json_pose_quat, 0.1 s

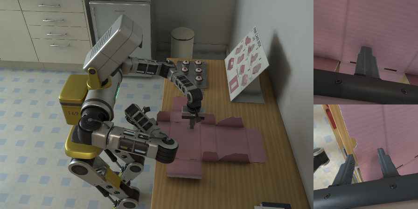R 278 -19 25, 48 0 -88, 88 1 48, 45. L 457 80 32, 0 0 -100, -100 0 0, 0. Base. Camera 377 -956 1140, -7 73 -68, 100 9 -1
{"right": {"position": [0.278, -0.019, 0.025], "rotation": [0.174, 0.683, 0.687, 0.173], "gripper": 0.045}, "left": {"position": [0.457, 0.080, 0.032], "rotation": [0.001, -0.709, 0.705, 0.000], "gripper": 0.000}, "base": [0.000, 0.000, 0.000]}

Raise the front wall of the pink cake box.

{"right": {"position": [0.275, -0.018, 0.014], "rotation": [0.170, 0.685, 0.687, 0.172]}, "left": {"position": [0.458, 0.079, 0.023], "rotation": [0.002, -0.710, 0.704, 0.000]}}
